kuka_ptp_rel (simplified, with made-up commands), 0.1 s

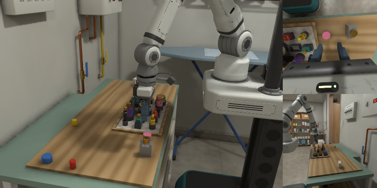R joints -46 35 117 0 28 45, 381 336 129, 0 0 -100, -2 100 0, 40. Torso joints 527. Base. Camera 237 1168 544, 18 -91 -37, -98 -20 2

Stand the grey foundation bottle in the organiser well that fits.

PTP_REL {A1 -1.87, A2 1.09, A3 -2.12, A4 0.04, A5 0.92, A6 1.58}
